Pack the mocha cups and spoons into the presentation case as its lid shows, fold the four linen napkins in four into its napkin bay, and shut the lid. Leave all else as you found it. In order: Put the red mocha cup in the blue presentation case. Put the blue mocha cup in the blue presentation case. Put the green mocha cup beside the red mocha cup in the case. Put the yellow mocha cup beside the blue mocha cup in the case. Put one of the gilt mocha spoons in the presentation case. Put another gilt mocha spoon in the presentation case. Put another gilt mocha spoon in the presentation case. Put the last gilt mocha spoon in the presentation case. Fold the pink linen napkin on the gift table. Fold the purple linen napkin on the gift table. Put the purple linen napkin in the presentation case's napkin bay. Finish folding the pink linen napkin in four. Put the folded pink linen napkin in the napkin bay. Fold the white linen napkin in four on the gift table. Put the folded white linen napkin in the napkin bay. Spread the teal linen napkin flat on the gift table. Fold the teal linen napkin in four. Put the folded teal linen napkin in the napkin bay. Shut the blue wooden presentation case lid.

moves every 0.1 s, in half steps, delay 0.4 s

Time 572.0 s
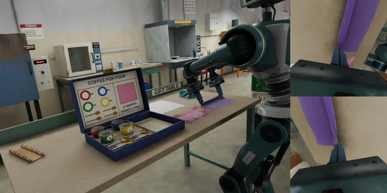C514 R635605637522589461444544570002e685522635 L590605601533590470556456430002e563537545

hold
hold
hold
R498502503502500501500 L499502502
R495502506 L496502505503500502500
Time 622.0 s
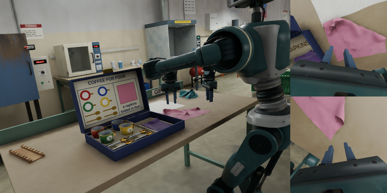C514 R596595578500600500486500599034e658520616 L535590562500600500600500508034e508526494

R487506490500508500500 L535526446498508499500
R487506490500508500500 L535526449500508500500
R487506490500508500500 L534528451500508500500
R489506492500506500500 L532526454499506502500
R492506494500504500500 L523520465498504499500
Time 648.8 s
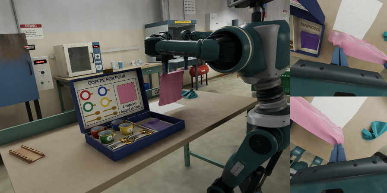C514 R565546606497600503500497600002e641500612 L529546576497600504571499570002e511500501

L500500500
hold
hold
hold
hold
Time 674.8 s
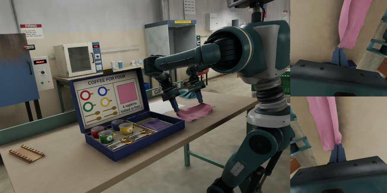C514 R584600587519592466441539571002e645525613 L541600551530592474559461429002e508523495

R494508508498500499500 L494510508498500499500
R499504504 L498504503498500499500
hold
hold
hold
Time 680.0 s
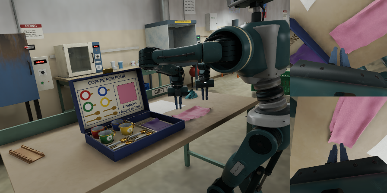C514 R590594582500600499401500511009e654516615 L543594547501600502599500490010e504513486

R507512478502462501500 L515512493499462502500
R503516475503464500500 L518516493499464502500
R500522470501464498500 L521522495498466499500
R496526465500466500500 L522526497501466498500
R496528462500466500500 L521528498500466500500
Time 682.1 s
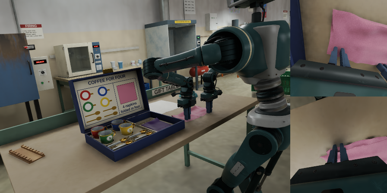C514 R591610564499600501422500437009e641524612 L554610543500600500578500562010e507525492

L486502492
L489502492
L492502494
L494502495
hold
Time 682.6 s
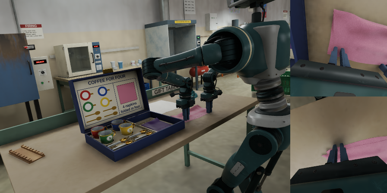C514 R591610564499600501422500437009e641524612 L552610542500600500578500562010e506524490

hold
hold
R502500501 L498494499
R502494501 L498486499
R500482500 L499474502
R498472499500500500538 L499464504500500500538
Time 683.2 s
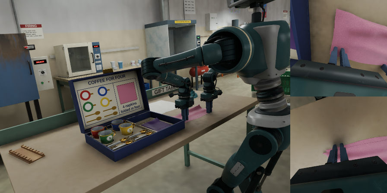C514 R591610564499600501422500437009e641524612 L551610540500600500578500562010e505524488

R498470499 L493464517
R498472496 L486470532498500499500
R496474495 L480476547497500498500
R495476494502500501500 L476478557497500498500
R492480491 L477482558497500498500
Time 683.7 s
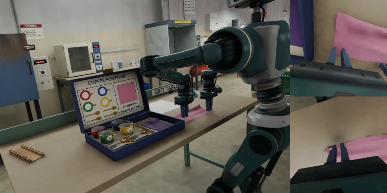C514 R591606564500600500422500437017e641522612 L550604541500600500578500562020e505522487

R488482489502500501500 L487486558497500498500
R480488483 L510492554e521494545
R475494477 L531498553498500499500
R470500473498500499500 L542502551
R467500473 L546504549
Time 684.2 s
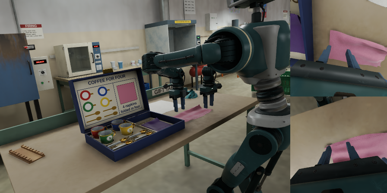C514 R590600562499600501422500437047e640519612 L545598554502600497578500562048e507519493

R470500473498500499500 L546504549
R473500475498500499500 L544504545500500497500
R479500482 L532502534
R487500488 L519502521
R495500494 L510500510
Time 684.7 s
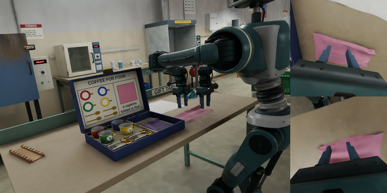C514 R582598556499600501422500437047e632519609 L553598568503600496578501562048e514520507

hold
R498500499 L500500500
hold
hold
R498506499 L498506499500498500500
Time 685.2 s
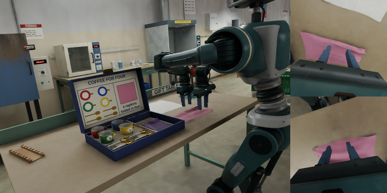C514 R579598553500600500422500438047e626520606 L560598574504600495578500562048e521521514

R497512498498498499500 L496512495
R492520494498496499500 L494520491500496500500
R489526492498496499500 L492526487500496500500
R490530490498496499500 L492530487500496500500
R492530494498496499500 L493528490500496500500
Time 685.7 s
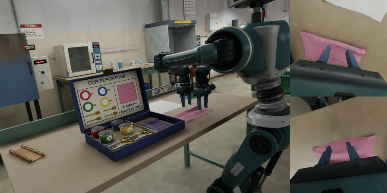C514 R578599552500600500422500437047e626520606 L560599574504600496578500563048e521522514

R495524496 L496524495
R498520499 L498520499
R500518500 L500520500
R500518500 L501518498
R500514500 L500514500
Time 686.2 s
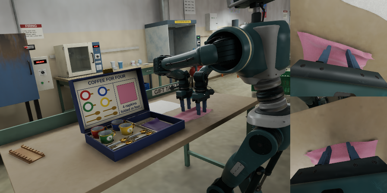C514 R576606551501600499424500435047e623525604 L558606571504600496576500565048e520525512

R500510500 L500508500
hold
L500504500
hold
hold
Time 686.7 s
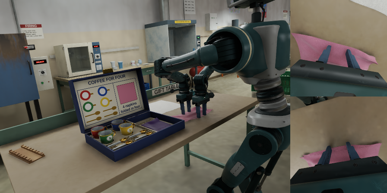C514 R576610550501600499424500435047e623527603 L558610571504600496576500565048e520528512

R500506500500500500490 L500504500500500500490
R500506500500500500490 L500504500500500500490
R502506501498500499490 L500504500500500500490
R502506501498500499490 L500504500500500500490
R502506501498500499490 L500504500500500500490
R503506500500500500493
hold
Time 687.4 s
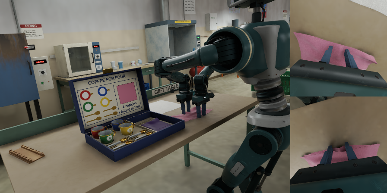C514 R576610550501600499424500434038e623527603 L558610571504600496576500566038e520528512

hold
hold
R501506498498500499490 L500504500498500499490
R501506498498500499490 L500504500498500499490
R502506501498500499494 L500504500500500500492
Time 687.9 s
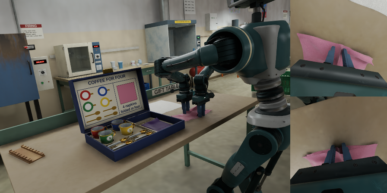C514 R576610550500600499424500434021e623527603 L558610571504600496575500566024e520528512

R502506501500500497494 L500504500500500500493
R502506501500500497494
R502506501500500500500 L498504499500500500495
hold
R503506500
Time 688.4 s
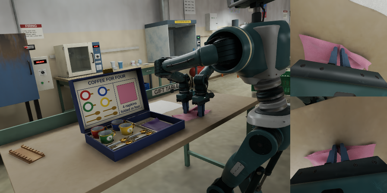C514 R576610550501600499424500434012e623527603 L558610571504600496575500566006e521528512

R503506500500500497495
hold
hold
R503506500500500500500
hold
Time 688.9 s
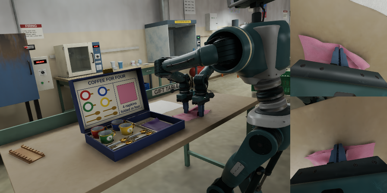C514 R576610550500600499424500435003e623527603 L558610571504600496576500566003e520528512

hold
R503504500 L497502500
R503502500 L497498500
R502496501 L500494500
R502492501 L500490500
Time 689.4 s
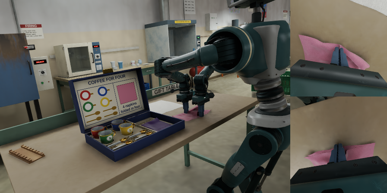C514 R576610550500600499424500434002e623527603 L558610571504600496576500566003e520528512

R501488498 L500486500
R501486498 L500486500
R500490500 L500490500
R499494502 L500496500
hold
R500498500 L500500500
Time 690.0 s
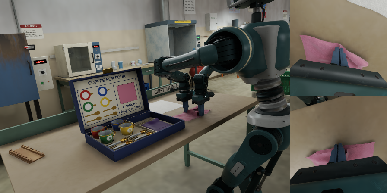C514 R576608550501600499425500434002e623527603 L558608571504600496575500566002e520527512

hold
hold
R500494500 L500494500
R499488502 L500486500
R499476502 L499476502
R499468502 L499468502
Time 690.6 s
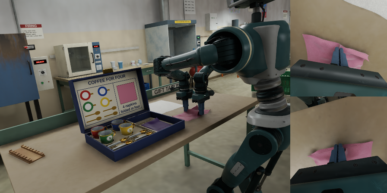C514 R576607550501600499424500434002e623526603 L558607571504600496575500566002e520526512

R499462502 L499460502
R499458502 L498458503
R498458503 L496458505498500499500
R495460504 L496460505
R492460507 L494460508
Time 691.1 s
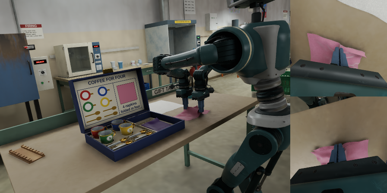C514 R576602551501600499425500434002e623523604 L558602571504600496575500566002e519523512

R491460508 L493460510500502500500
R491460508498502499500 L493460510
R490462510 L491460508
R490462510500502500500 L490464510
R491466508 L492464511500502500500
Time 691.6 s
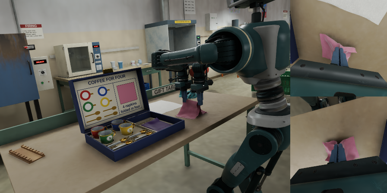C514 R575591552501600499424500435002e624517605 L557591573504600495576500566002e518518512

R495474506 L495474506
R496484505 L498484503
L499492502
R499496502
hold
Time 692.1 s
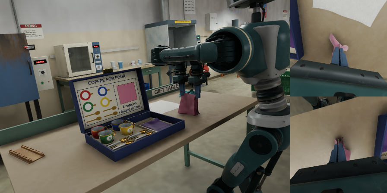C514 R572581554501600499424500435002e625512606 L554581575504600495576500565002e518513512

R500500500
hold
hold
hold
hold
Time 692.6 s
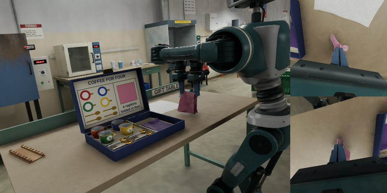C514 R572579555501600499424500436002e625510606 L554578576504600496577500564002e518512512

hold
hold
B500501500
B500505500
B500510500
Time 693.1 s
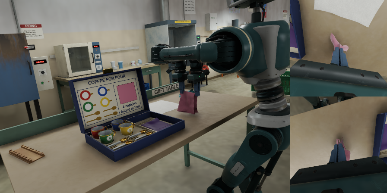C514 R572579555501600499424500436002e625510606 L554578576504600496577500564002e518512512

B500516500
B500521500
B500525500
B501529499
B501533499
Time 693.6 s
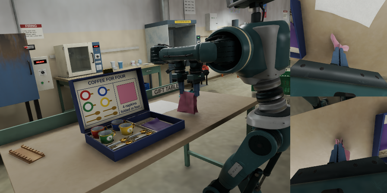C514 R570579554501600498424500435002e624510605 L553579575504600495577500564002e516512511

B500535499
B500536500
B500537500
R500500500 B501538500
B501537499
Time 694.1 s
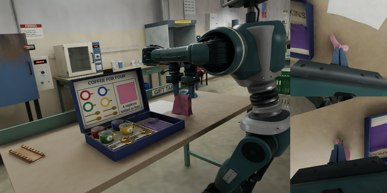C514 R560579545501600498423500436002e613510596 L542579566504600495577500564002e506512502

B500535499
B500532500
B500529500
B501525500
B500521500
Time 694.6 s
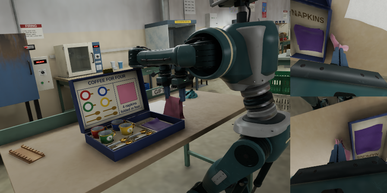C514 R545579532501600499423500436002e598510583 L527579553504600496577500564002e491512489

B500516500
B500511500
hold
hold
hold
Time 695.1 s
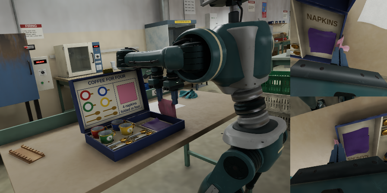C514 R534579522501600499423500436002e587510573 L516579543504600496577500564002e480512479

hold
hold
hold
hold
R497502498 L497502498
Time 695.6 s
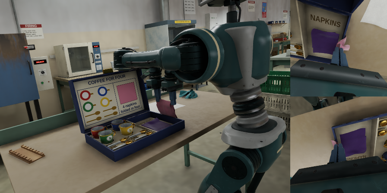C514 R532579521501600499423500436002e585510572 L514579542504600495577500564002e478512478

R495506494501500498500 L495506494501500498500
R491512488 L490512487
R486514485502500497500 L487516483502500497500
R483516483502500497500 L483518483502500497500
R484518481502500497500 L481518481502500497500
R484520481502500497500 L483518480502498497500
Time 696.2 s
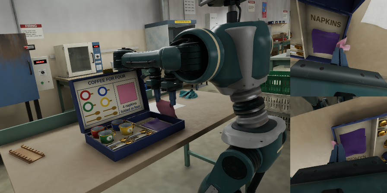C514 R531579520502600499423501436002e584511571 L514579541504600496577500564002e477512477

R483518480504498498500 L483518480504498495500
R483518480505498496500 L483518480504500495500
R483518483504500495500 L484518481504500495500
R483520483504500495500 L484520481504500495500
R484520481504500495500 L483520483504500495500
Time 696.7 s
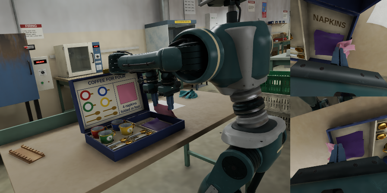C514 R527584515505600501423504436002e577513566 L510583536507600498576496564002e473515471

R484518481504500495500 L483520483504500495500
R484518481505500496500 L484520481505500496500
R484520481505500496500 L484520481506500495500
R483520483504500495500 L483518483505500494500
R482520484504500495500 L480520483504500495500
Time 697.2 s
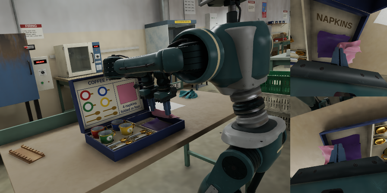C514 R523589510509599505424510435002e569516559 L505589531511599501576490564002e469518463

R482520484505500494500 L482520484504500495500
R483520483506500495500 L482520484504500495500
R483520483505500496500 L482520484505500494500
R482520484504500495500 L481520481505500496500
R482518484504500495500 L482518484505500496500
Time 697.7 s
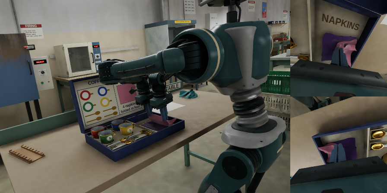C514 R519594506513599508425516436002e563519552 L501594526516599506575484564002e465521455

R482518484502500497500 L482518484504500495500
R482516484502500497500 L482518484504500495500
R487512488 L487512488
R493508492503500500500 L492508491
R497504498
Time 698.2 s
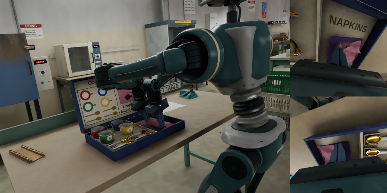C514 R514599501518597513426522437002e557523542 L496599522520597510574478563002e464524447

hold
hold
hold
R500502500498500499514 L502502501500500500514
R502504501 L502504501
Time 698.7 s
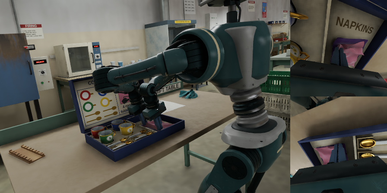C514 R511602498520597515426524437002e554525537 L493602519522597511574476563002e463526443

R502504501 L502506501
R502504501499500502500 L502504501
R502504501 L502502501
hold
hold
hold
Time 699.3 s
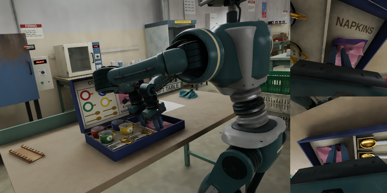C514 R511603499520597514426524437016e555525537 L493603519522597511574476563016e463526444

R498500499499500502500 L498502499498500503500
R495500496496500505500 L497502498495500506500
R492502494493500510500 L494502495491500508500
R490502493490500513500 L492500491489500512500
R493494492492500511500 L492494491492500511500
R496484495494500508500 L495484494494500508500
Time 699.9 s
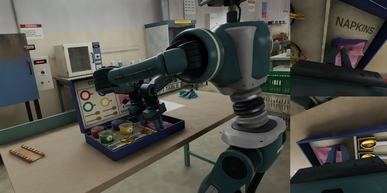C514 R511603499519597513426523437016e555526538 L493603519522597510574477563016e463526444

R497476498 L497476498
R498472499496500502500 L500472500496500502500
R502470501496500502500 L500470503496500502500
R506468505496500505500 L506468505496500505500
R512466511495500506500 L513466510495500506500
